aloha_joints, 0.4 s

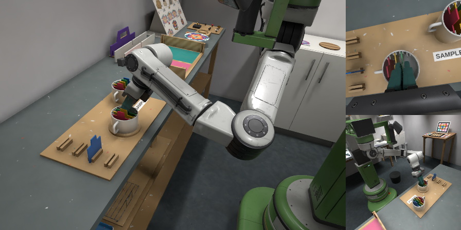R joints -88 67 82 116 -63 -82 161, 759 186 88, 44 -2 -90, -6 -100 0, 8. Torso joints 373. Camera 448 833 579, 18 -79 -58, -96 -28 9
[-1.544, 1.172, 1.427, 2.023, -1.108, -1.434, 2.809, 0.08, 0.373]

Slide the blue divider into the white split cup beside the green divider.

[-1.521, 1.229, 1.352, 2.026, -1.164, -1.490, 2.753, 0.34, 0.374]
